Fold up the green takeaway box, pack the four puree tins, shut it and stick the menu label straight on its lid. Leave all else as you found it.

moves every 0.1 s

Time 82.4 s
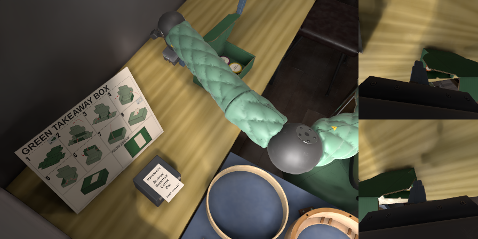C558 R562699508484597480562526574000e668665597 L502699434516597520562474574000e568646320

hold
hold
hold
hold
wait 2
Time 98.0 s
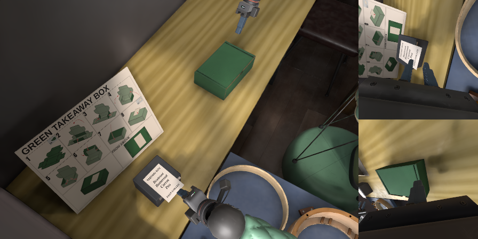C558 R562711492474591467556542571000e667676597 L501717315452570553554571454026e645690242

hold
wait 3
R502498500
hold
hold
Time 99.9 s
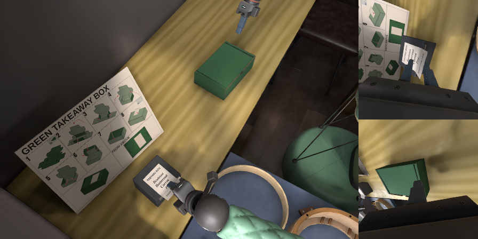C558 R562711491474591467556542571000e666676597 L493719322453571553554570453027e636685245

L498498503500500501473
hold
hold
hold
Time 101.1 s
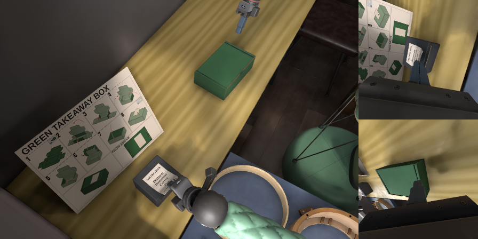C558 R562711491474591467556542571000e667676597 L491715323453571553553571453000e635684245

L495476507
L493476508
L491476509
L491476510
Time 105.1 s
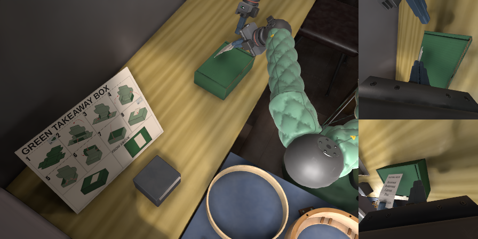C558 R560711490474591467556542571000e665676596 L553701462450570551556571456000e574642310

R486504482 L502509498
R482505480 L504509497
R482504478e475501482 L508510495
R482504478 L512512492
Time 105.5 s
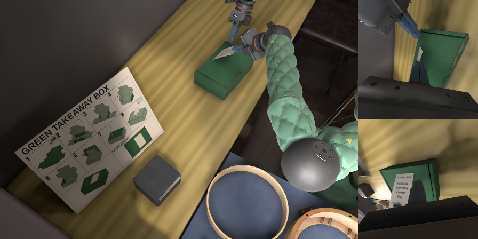C558 R552714481474591467556542571000e655676590 L555706460450570551556571456000e573645309

R482503478 L513515492
R482504479 L511516493
R482505479 L509518495e496510501
R483507480 L507518496e496509502
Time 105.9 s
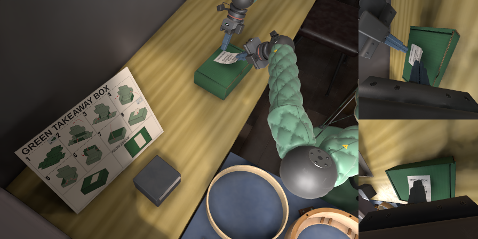C558 R544717471474591467556542571000e646677582 L558714457450570551555571456000e573649307

R489512486 L506516497
R496516493 L505512498
R499512498 L503506500
R500507500
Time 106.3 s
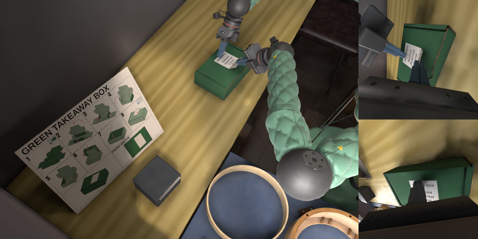C558 R541723468474591467556542571000e642680578 L560719456450570551556571456000e572652307

R501503500
hold
hold
L502499500500500500520
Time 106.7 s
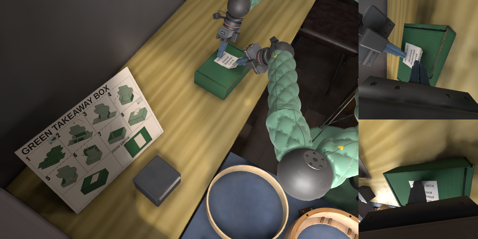C558 R541723468474591467556542571000e642680578 L560719456450570551555571456000e572652307

hold
hold
hold
hold
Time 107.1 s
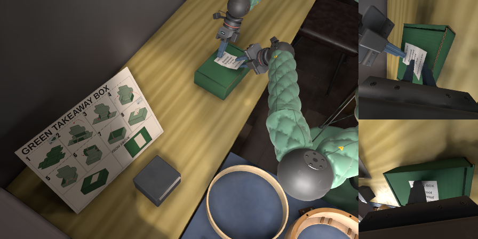C558 R541723468474591467556542571000e642680578 L560719456450570551555571456020e572652307

hold
L504498497
L508497492
L509494484
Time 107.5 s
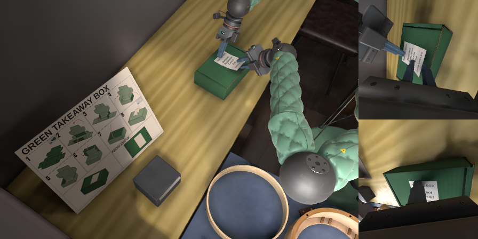C558 R541723468474591467556542571000e642680578 L562719453450570551555571456020e573653305

L506491476
R502499499 L498487469e521503467
R504496499 L489483462e529503457
R511493493 L482482458499500500540
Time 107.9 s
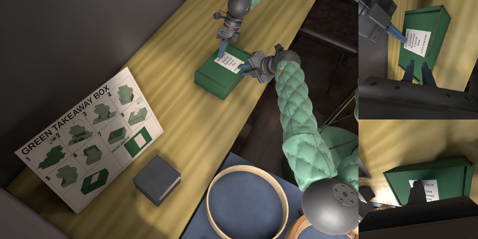C558 R542723467474591467556542571000e642680578 L559713438450570551555571456020e583654289

R521493485 L477484458499500500540
R524497483 L474485459500500500540
R519502488 L474486460500500500532
R511505494 L474486460e528513473
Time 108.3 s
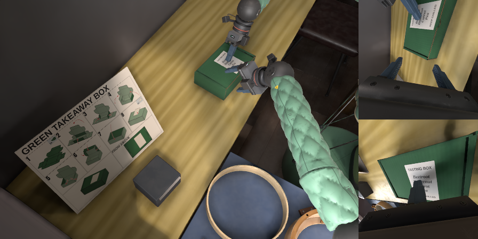C558 R550722461474591467556542571000e642679579 L547707420450571551556571456080e598661271

R506506497 L473486460e527512475
R503502499 L476487462e524512479
R503496499 L480489467e518513485
R508494495 L486491477e511509491
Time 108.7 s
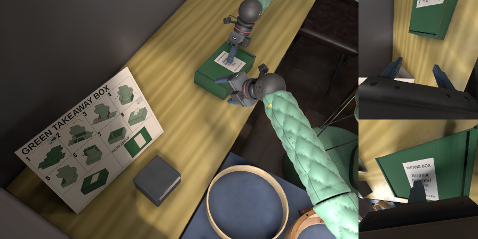C558 R551723460474591467556542571000e642680579 L536703404450571551556571456080e610667260

R517494488 L494495490
R519497487
R515501491
R509504495
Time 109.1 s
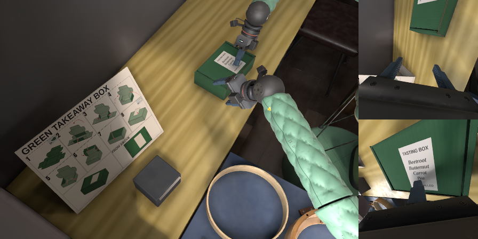C558 R558723455474591467556542571000e642679579 L536702403450571550556571456080e612668259

R504505497
R502504498
hold
R502501500
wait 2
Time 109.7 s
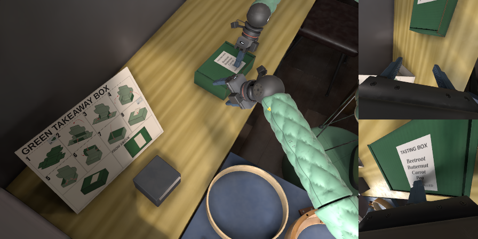C558 R558724455473591467556542571000e642680578 L536702403450571550556571456080e612668259

R502496500e498497498
R502489500e498493498
R504479503e499490498
R506472509502500499540e501487500
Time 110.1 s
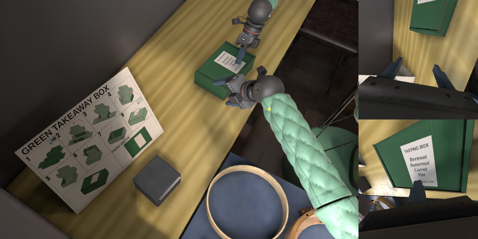C558 R559718456474591467556542571000e642676579 L536702403450571550556571456080e612668259

R512472518504500497540
R517473527506500495540
R520474533507500494540
R521474535507500494540
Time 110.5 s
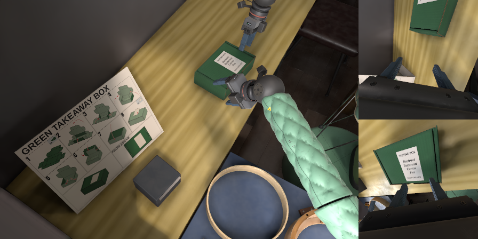C558 R566707467481595476559531575067e648668583 L536702403450571550556571456080e612668259

R522475535508500494523
R521476533508500494500e514479508
R516481525506500495500
R511487517504500497500
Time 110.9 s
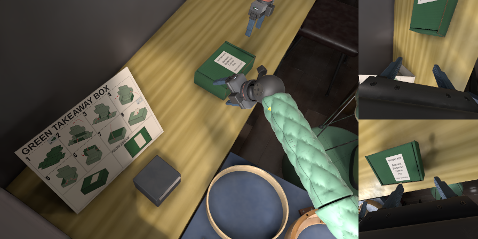C558 R574698480488598485561519577079e655659588 L536702403450571550556571456080e612668259

R506494509
R503497503
hold
hold
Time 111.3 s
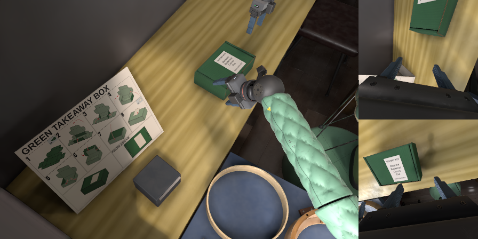C558 R575697481489598486561518577079e657658589 L536702403450571550556571456080e612668259

hold
hold
hold
hold
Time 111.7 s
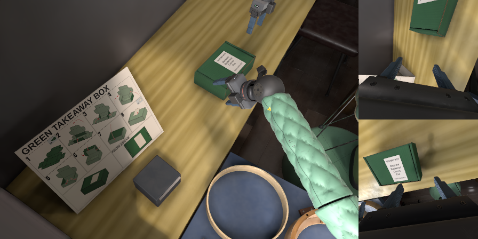C558 R575697481489598486561518577079e657658589 L536702403450571550556571456080e612668259

hold
hold
hold
hold
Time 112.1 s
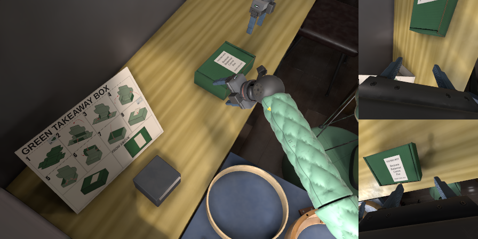C558 R575697481489598486561518577079e657658589 L536702403450571550556571456080e612668259

done
